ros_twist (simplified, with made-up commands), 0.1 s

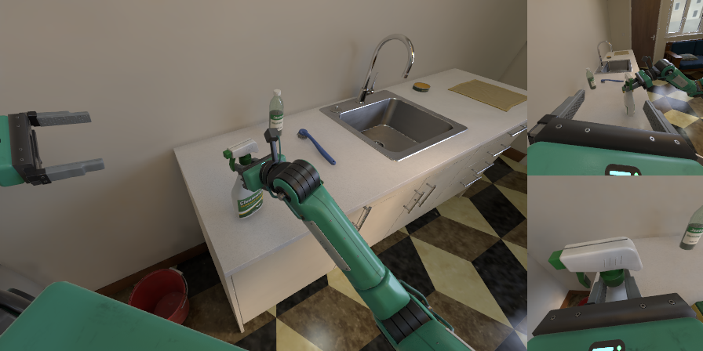R 557 210 201, 51 76 -40, 83 -56 1, 30. L 365 429 367, 77 -61 -21, -64 -71 -28, 110. Camera 133 27 608, 68 20 -70, 29 -96 0

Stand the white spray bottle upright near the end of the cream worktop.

right_twist: {linear: {x: 0.001, y: 0.000, z: -0.046}, angular: {x: 0.00, y: 0.00, z: 0.00}}
right_gripper: {position: 0.000}
left_twist: {linear: {x: 0.000, y: 0.000, z: 0.000}, angular: {x: 0.00, y: 0.00, z: 0.00}}
left_gripper: {position: 0.110}
